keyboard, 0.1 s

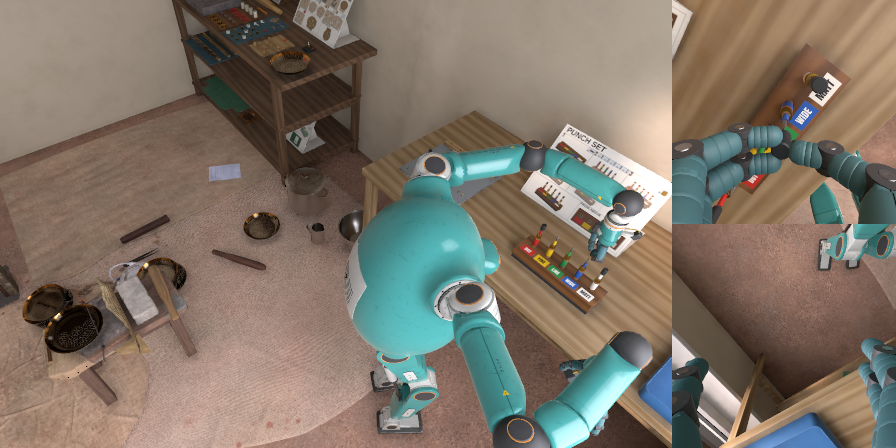R 572 1068 410, 0 100 0, -7 0 100, 126, tips 0 -75 146, 12 74 147, -12 74 147. L 792 1119 869, 5 100 6, -35 7 -93, 4, tips 0 12 129, 12 -9 130, -12 -9 130. Base. Camera 1306, 0 75 66, 100 0 0

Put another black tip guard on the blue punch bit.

L> f2 x4
